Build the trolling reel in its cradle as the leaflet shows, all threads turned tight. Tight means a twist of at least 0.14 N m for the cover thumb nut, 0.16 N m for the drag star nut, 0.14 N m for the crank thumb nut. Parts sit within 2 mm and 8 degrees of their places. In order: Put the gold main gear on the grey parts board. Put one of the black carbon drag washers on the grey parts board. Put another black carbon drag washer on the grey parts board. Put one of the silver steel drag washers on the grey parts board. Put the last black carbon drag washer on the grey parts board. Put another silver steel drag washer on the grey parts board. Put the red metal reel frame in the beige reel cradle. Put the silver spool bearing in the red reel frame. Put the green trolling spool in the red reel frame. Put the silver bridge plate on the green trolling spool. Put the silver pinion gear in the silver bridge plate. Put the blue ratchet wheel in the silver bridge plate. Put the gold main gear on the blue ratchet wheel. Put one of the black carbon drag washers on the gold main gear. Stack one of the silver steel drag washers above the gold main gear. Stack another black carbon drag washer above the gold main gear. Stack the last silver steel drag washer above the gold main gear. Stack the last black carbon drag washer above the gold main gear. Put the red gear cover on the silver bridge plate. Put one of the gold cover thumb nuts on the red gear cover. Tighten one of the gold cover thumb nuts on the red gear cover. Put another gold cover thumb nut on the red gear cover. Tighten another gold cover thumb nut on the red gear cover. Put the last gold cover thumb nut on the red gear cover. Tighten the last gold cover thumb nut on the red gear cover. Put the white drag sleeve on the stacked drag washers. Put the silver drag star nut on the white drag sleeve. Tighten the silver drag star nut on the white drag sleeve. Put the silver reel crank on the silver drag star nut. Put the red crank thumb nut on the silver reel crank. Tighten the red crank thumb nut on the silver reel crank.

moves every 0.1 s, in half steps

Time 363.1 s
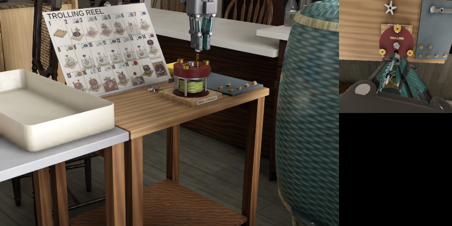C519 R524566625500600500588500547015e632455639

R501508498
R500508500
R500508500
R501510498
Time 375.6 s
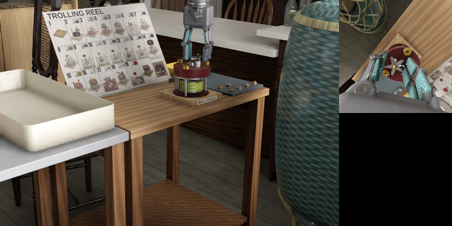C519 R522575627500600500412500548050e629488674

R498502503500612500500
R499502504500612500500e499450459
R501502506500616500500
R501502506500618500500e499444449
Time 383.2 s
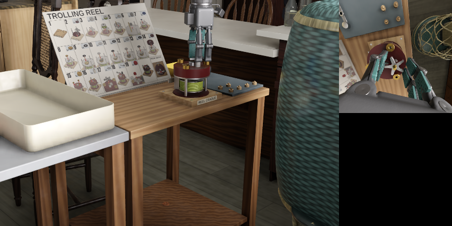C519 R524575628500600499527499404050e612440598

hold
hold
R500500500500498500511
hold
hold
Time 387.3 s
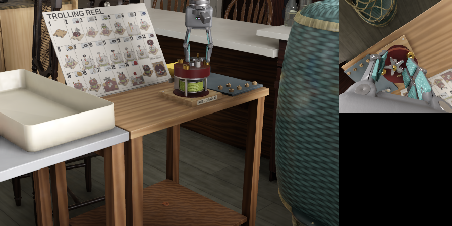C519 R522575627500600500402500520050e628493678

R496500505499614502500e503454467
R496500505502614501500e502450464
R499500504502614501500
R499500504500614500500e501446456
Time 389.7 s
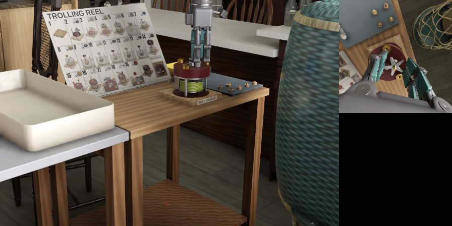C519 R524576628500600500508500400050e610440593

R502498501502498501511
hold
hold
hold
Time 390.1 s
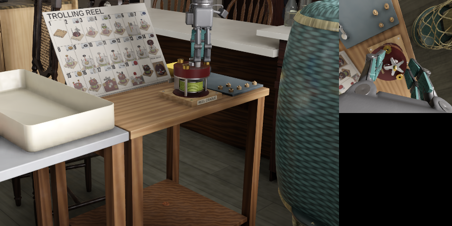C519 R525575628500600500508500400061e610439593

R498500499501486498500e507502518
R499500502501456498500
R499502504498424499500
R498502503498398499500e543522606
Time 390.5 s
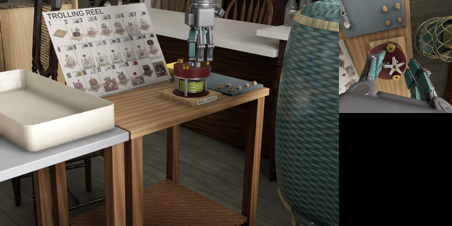C519 R524575629500600500537500407061e614441602

R496500502500386500500
R495500504500382500500e543540618
R494500501501382498500
R493502502501382498500e531552614
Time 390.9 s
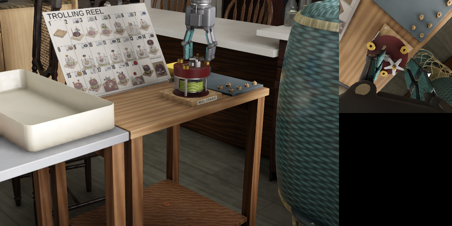C519 R523575629500600500595500468061e622448626

R493500500498382499500
R496500499498382499500e522562603
R495502496500382500500
R495500494500382500500e511562584
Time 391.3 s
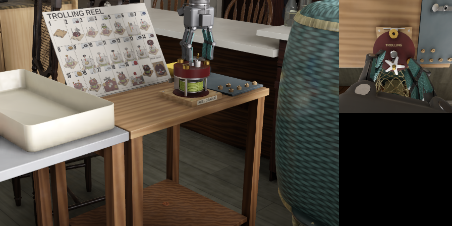C519 R522575629500600500585500553061e627461647

R495500494501382498500e507566580
R496502495501382498500e505564572
R499502494498382499500
R500500493498382499500e502558557
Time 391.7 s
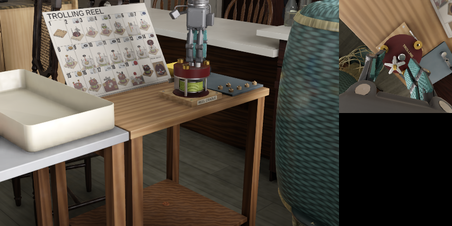C519 R522575628500600500513500599061e629474663

R500500493500382500500
R500500493500384500500e499556547
R502500494501386498500
R504500495501388498500e498552539
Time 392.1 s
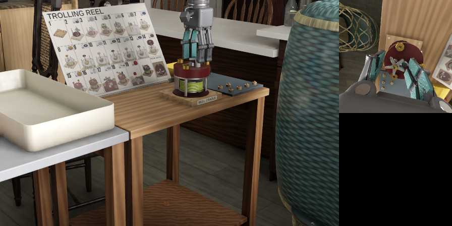C519 R522575627500600500433500574061e628486673

R504500495500388500500
R504502498498390499500e500548533
R506500499500392500500
R504500498500402500500e499540524
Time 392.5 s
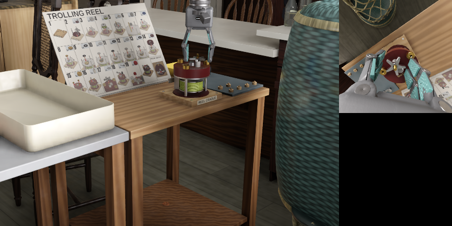C519 R523575627500600500400500502061e629496680

R504500498500414500479
R500500500500446500500
R500500500
R501500498501498498500
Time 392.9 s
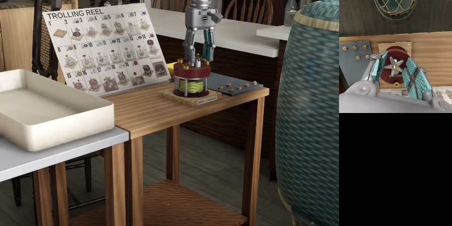C519 R523575627500600500408500461050e629500683

R500500500501504498500
R498500499500530500500e498494496
R497500498500560500500
R496500499500586500500
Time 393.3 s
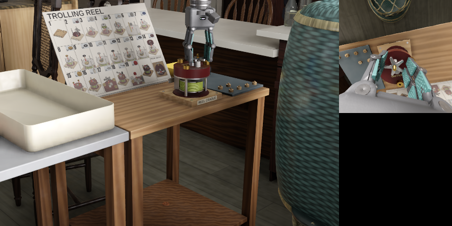C519 R523576627500600500402500482050e628498681

R496500499500602500500e501460476
R496500502500610500500
R496500502500610500500e500456470
R498500503500610500500
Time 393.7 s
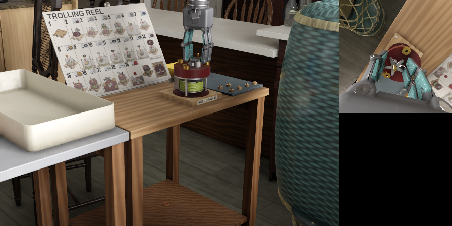C519 R522576627500600500417500556050e628489675

R499500504500610500500e502454464
R500500503500612500500
R502500504500612500500e502450458
R502500504500610500500
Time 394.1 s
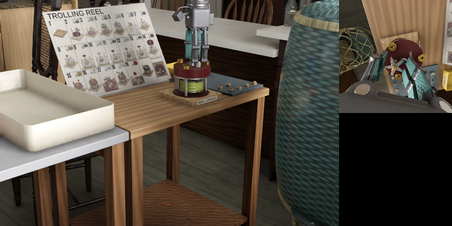C519 R521576628500600500485500599050e628479667

R504500505500610500500e499446449
R505500504500610500500
R506500502500610500500e496444439
R506500502500610500500
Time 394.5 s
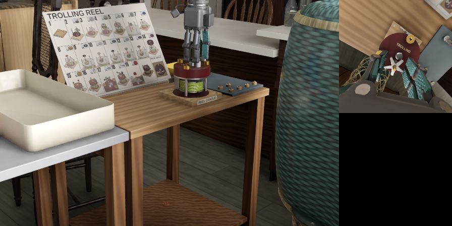C519 R522576629500600500561500579050e628467655

R506500502500610500500e492444428
R507500500500610500500
R507500500500610500500e487444415
R507500498500612500500
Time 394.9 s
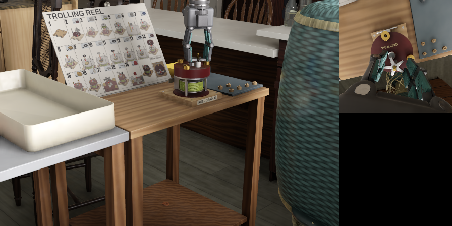C519 R523576630500600500600500509050e625455639

R507500498502610501500e478448403
R505500496502606501500
R505500496502600501500e471460403
R504498498502582501500
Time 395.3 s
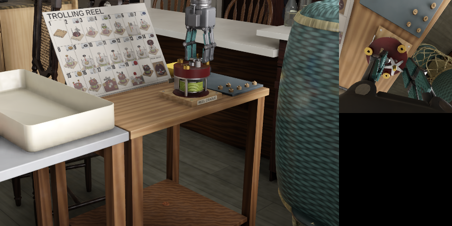C519 R524576629500600500577499436050e620446619

R502498497502560501500
R501498498502550501500
R501498498502548501500e482486451
R501498498502548501500
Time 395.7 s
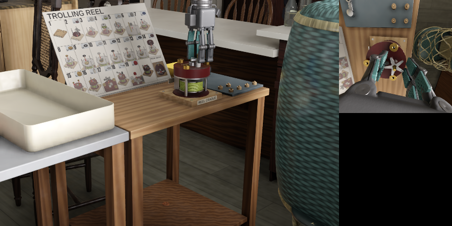C519 R524576628500600499544499410050e615442607

R501498498502546501500
R501498498503532500500
hold
hold
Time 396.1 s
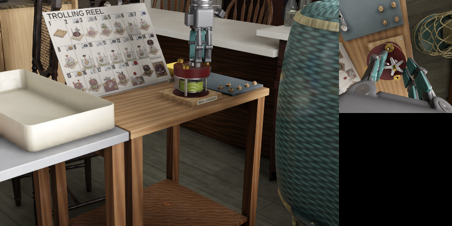C519 R524576628500600500523499403050e612440600

R500498500502514501500e497498488
R500498500502524501500
R500498500502520501500
hold
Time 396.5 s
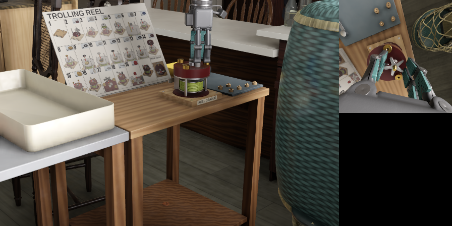C519 R524576628500600499512499401050e611440597

hold
R502498501502502501514
hold
hold
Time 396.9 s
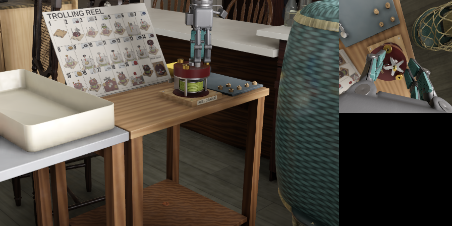C519 R524576628500600500511500401064e612440597

R498500499501500498500
R498500499
hold
hold
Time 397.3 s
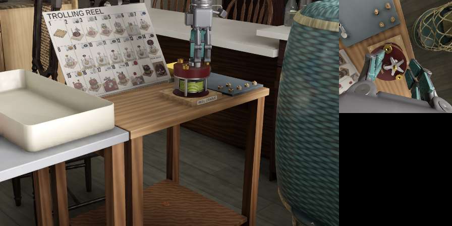C519 R524576628500600500511500401064e611440596

R500478500
R500458503500498500476
R503452520500492500500e536496512
R503464545500486500500
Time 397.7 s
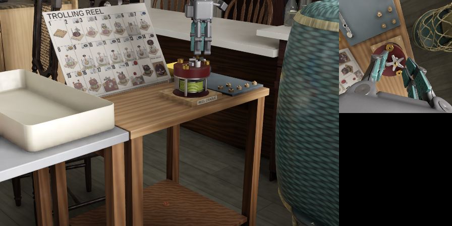C519 R525569630500600500513500401039e616439596

R505492579500476500500
R507516603500468500500e511524594
R508534612500464500500e506534608
R508546612500464500500e500540606
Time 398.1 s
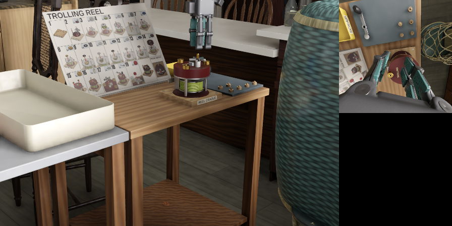C519 R526570650500600500534500406040e619444614

R506552608501466498500e495544599
R504556604503466500500e494546596
R505562602503466500500e495550592
R508564599502468501500
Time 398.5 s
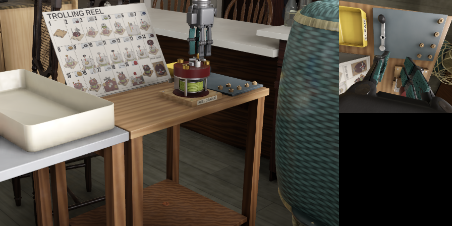C519 R527582672500600500556500417040e618454636

R506560585502474501500
R503550565502480501500
R500536543503486500500
R499522527503490500500
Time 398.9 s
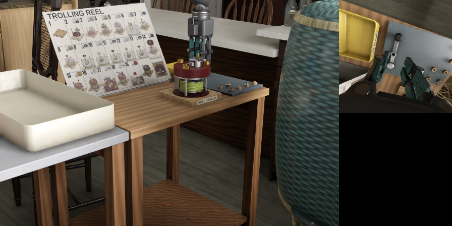C519 R528594687500600500569500427040e617463648

R502512511
R500502503
hold
hold
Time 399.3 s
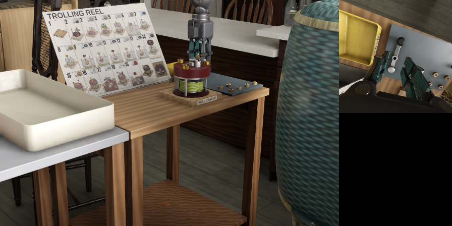C519 R528595689500600500570500429040e616464649

hold
hold
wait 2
R498518499500500500487e497510513
R497536500
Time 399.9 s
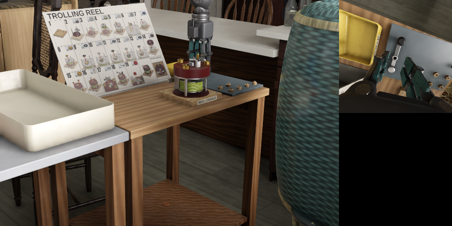C519 R528596689500600501570500429037e616464650

R499546502
R499542502
R500526500
R500514500
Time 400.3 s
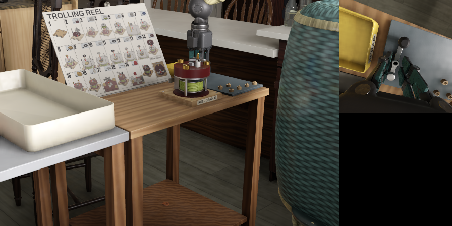C519 R528605689500600500570500429027e612467653

hold
R500502497
R500500497500500500481
hold
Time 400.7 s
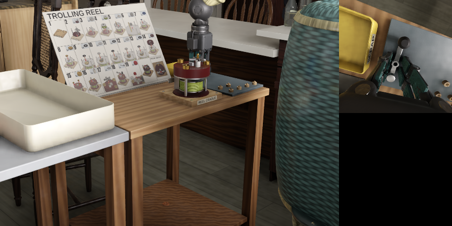C519 R528606689500600500570500429026e611468653

R500498500
hold
hold
R500498500500500500494
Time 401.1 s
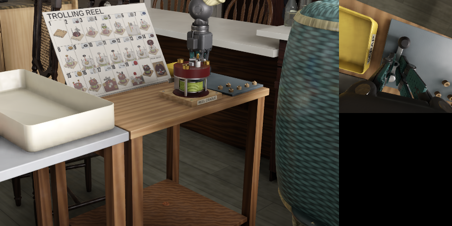C519 R528605689500600500570500429013e611468653

hold
hold
R497480480
R496458459e516474472
R495436438e523462457
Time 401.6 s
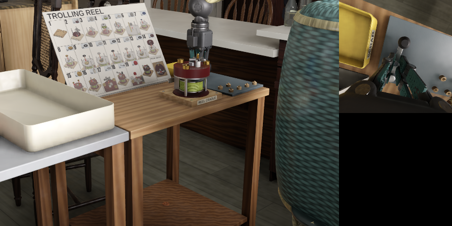C519 R528601685500600500570500429013e613465650

R493424424e526456447
R492418411498498499500e527452438
R491414403e528452433
R492414398e528454431
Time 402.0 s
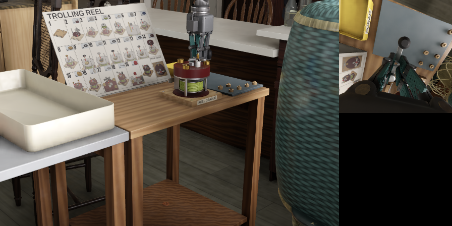C519 R526584667500600501571501429013e619455637

R491420393e525458431
R489432386e519462432
R489446383e513468434
R488468393498498499500e505476444
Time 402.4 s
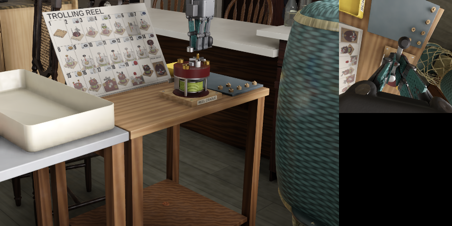C519 R524570644500600501571501429013e623446621

R491486410e497484458
R493500437e493490472
R496502459e494494485
R497504480e496498495
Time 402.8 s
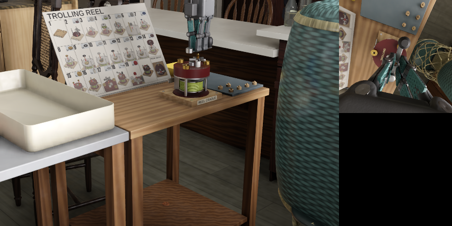C519 R523568629501600501571500430013e622443613

R499502494
R500500500500500500500
hold
hold
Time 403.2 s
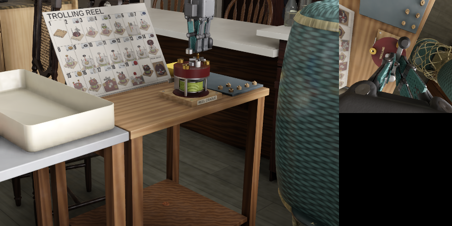C519 R523568628500600500571500430013e622443613

hold
hold
R500500497
R501502496
R501506496500502500500
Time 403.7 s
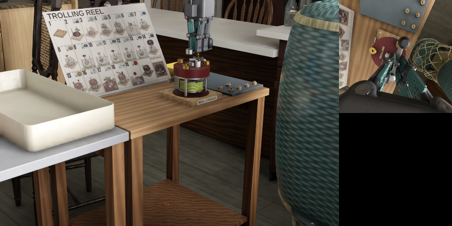C519 R523569628500600500571500430013e621443613

R500508497
R498508499
R500508500
R500508500
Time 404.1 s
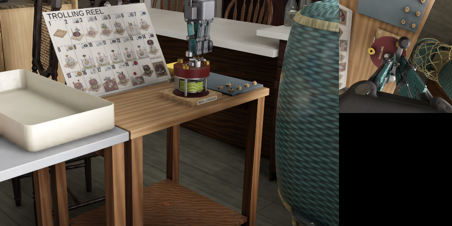C519 R523570628501600500571500429013e620443613

R500508500
R500506500
hold
hold
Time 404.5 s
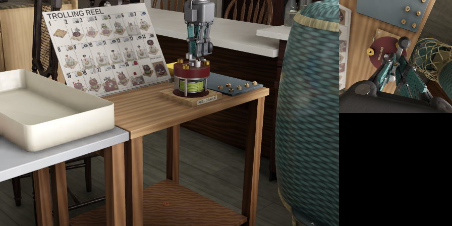C519 R523572628500600500571500429013e619443613

hold
R498506499
R498514499e494504508
R500514500e494504508
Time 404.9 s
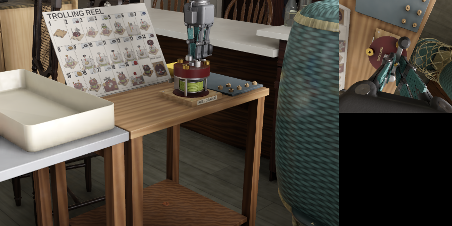C519 R522573628500600500571500429013e619444613

R500508500e498500503
hold
hold
R500500500
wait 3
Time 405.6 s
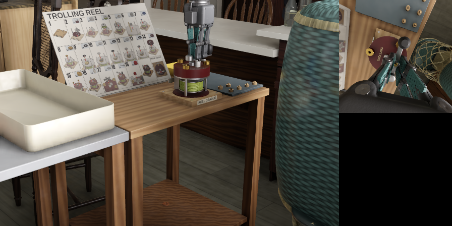C519 R523573628500600500571500429013e619444614

R500500500500500500510
R500500500500500500508
hold
hold
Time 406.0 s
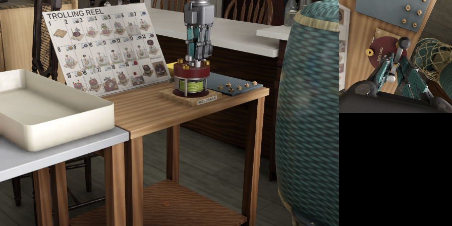C519 R523574628500600500571500429021e619444614

hold
hold
R500482500
R500462500500498500519
R500446513500494500500
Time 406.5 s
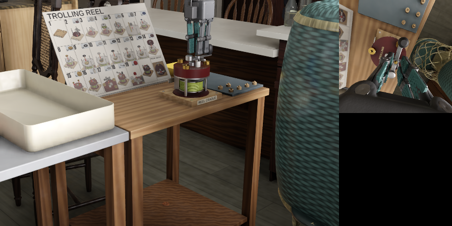C519 R523568628500600500572500430024e621443613

R495446534500488500500e532504524
R488460572500474500500e524520561
R483480605500462500500e514536587
R481500621500458500500e503546598
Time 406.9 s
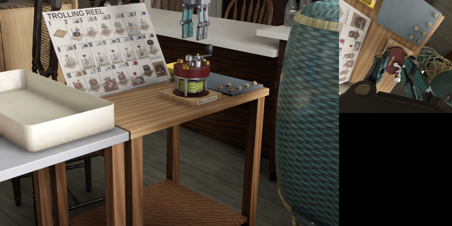C519 R520561645500600500585500447040e626447624

R481512621501456498500e496552598
R482522619501456498500e492556592
R480530618500456500500e489558587
R480534618502456501500e487560583
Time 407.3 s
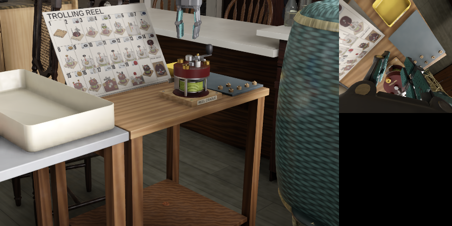C519 R516566671500600499597500477040e625459645

R481538617503458500500e486562577
R483542615503458500500e483564572
R481544614502458501500e481566568
R481546611502458501500e479568564
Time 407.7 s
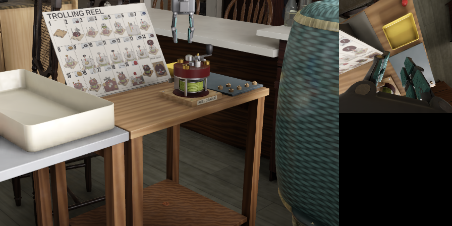C519 R513575696500600499600500508040e621473661

R481550611502458501500e475572562
R481554611503460500500e472572557
R480558608503460500500
R481562604502460501500
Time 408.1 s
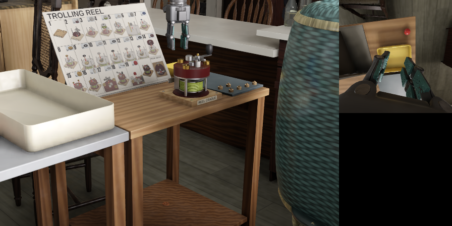C519 R509587719501600499593500537040e615489673

R482564599502462501500
R486560585502470501500
R487554566502476501500e474558528
R491540541502484501500e483542519
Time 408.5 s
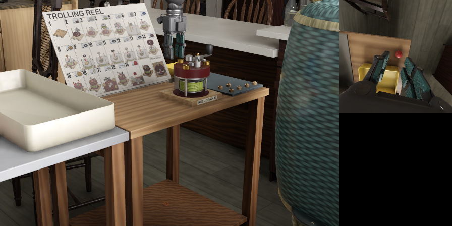C519 R507599736500600499583500555040e608503681

R495526524503490500500e489526512
R496512509e495512504
R496502502502498501500e500502500
hold
